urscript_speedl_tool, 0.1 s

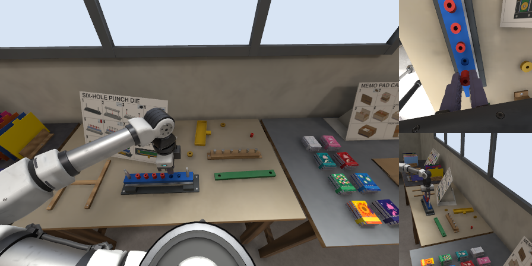R -106 488 303, 0 100 0, -4 0 100, 14. Base. Camera 613, 0 71 71, 100 0 0

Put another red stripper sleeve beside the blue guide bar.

speedl(in_tool([0.010, -0.007, 0.083, 0.00, 0.00, 0.00]), a=5)
rq_move(255)
set_base([0.000, 0.000, 0.00])
